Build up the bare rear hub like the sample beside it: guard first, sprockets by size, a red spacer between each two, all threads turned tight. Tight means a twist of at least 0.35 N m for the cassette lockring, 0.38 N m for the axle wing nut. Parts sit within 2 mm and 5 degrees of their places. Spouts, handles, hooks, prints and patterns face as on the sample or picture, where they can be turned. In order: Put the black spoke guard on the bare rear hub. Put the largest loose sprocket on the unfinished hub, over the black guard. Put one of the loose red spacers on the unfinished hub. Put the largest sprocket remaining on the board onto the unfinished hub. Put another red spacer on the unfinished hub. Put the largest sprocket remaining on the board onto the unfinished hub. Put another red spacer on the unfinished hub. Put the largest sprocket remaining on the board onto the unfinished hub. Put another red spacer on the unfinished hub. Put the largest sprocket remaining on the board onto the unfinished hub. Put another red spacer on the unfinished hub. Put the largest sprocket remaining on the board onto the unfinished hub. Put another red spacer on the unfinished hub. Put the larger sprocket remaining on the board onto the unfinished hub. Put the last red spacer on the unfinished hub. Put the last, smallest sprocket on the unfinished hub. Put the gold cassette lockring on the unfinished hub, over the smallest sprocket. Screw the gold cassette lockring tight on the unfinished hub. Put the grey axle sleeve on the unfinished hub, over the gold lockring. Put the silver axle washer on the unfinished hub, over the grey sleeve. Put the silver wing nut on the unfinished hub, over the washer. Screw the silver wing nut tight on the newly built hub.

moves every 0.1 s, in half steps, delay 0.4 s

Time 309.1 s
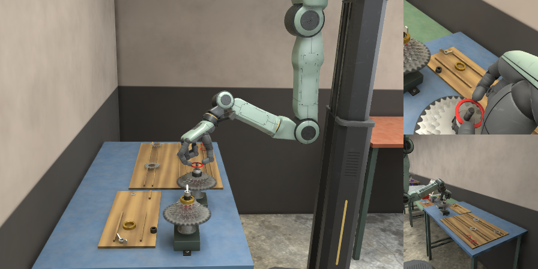C518 R500632563506596473408495461023t522527629i522585631m508554578r486551569e603606603

R500520500
hold
R500502500
hold
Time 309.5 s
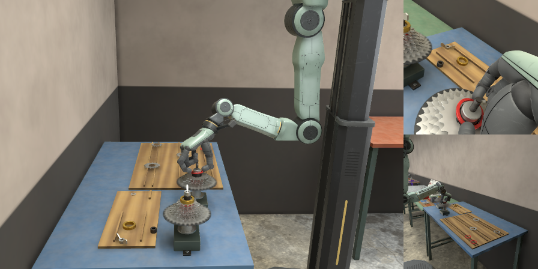C518 R500638563506596473408495461023t522527629i522584630m508554578r486551569e605606603

hold
hold
Rt500502499i501498499
Rt500500501i500499500
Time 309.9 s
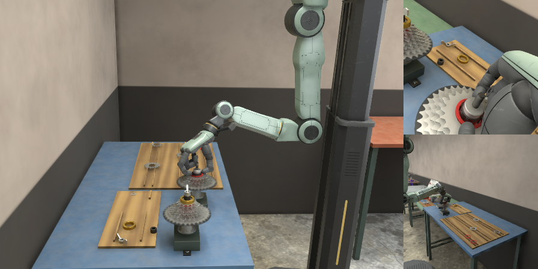C518 R500640563506596473408495461023t522527629i522584630m508554578r486551569e606605603

Rt500499500i500501500
hold
Rt500498500i500502500
Rt500498500
Rt499494502i499505501m500500501
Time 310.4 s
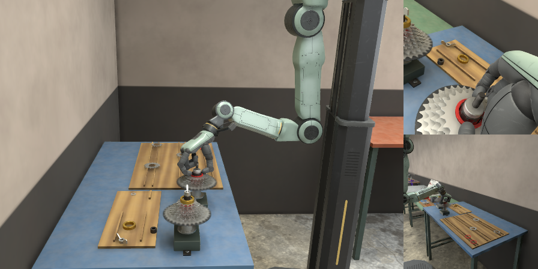C518 R500640563506596473408495461023t522527629i523585631m508554578r486551569e606605603

Rt498493503i499505502m500499505r500498505
Rt498493503m500500507r501498508
Rm500500507r501498508
R500496500m500499506r500499505
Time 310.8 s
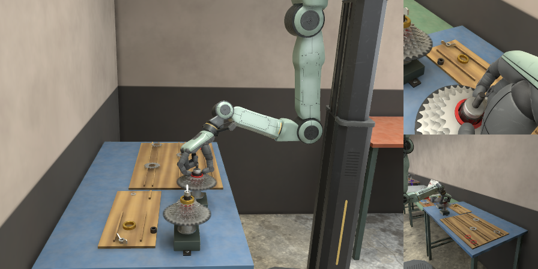C518 R500640563506596473408495461026t522525629i522587631m508554578r486551569e606605603

R500482500m500499504r500500503
R500464500504500502500r500500502
R502450498513500505500t501502499m500500501
R502448496521500504500t501503499m500500501
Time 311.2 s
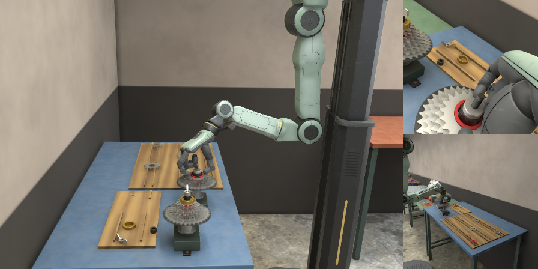C518 R500639563506596473408495461033t521520631i521591632m508553586r487549577e606606603

R501450494525500506500
R496454498527500505500
R491458511524502504500
R489468513516502502500
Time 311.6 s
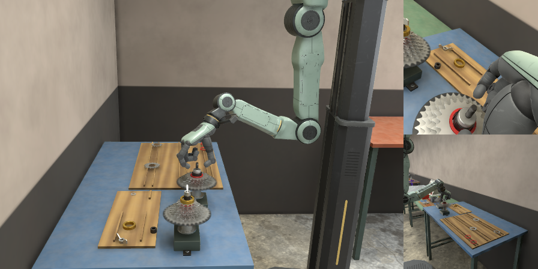C518 R500631563504598479408496461033t521519631i521591632m508552589r487549580e604606603

R495488507508500501500
hold
R502500500
hold
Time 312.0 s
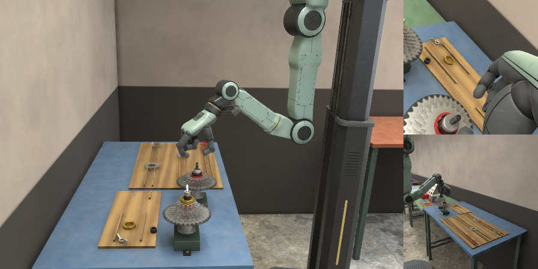C518 R499621565500600498408499462031t521521631i521591632m508552590r487549580e598606603

Rt500500501i500501502m500500501
Rt501495508i501508510m499501513
Rt502484515i502521516m498516539
Rt500472515i506528513m499551555
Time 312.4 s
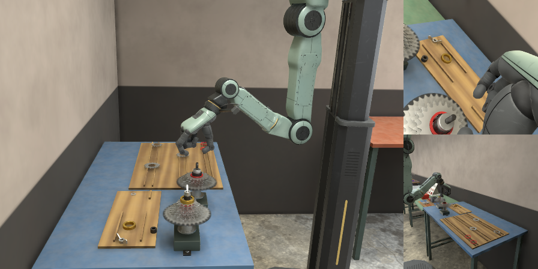C518 R498621566500600500408500462031t521521631i521591632m508552590r487549580e596606603

Rt500472508i507520507m501567544
Rt498483502i507508502m502550519
Rt498494500i504504500m502529503
Rt498498499i502503499
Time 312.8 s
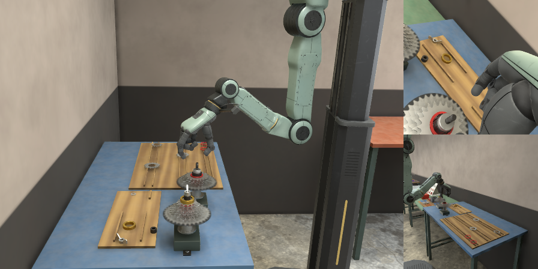C518 R499621566500600500408500462066t523505646i524613649m506568630r487549580e596606603

Rm500507500
hold
Rt500499500
hold
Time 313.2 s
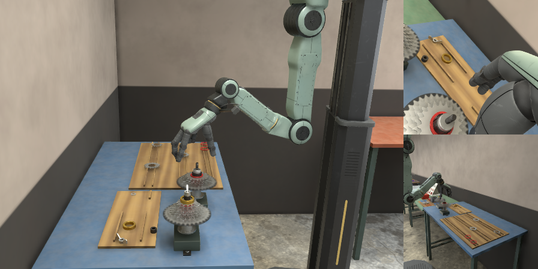C518 R498621566500600500408500462115t520488648i530623650m508624650r487549580e596606603

hold
hold
R498500502t500504501i500501500
R488496519t500508502i500498500m500496500
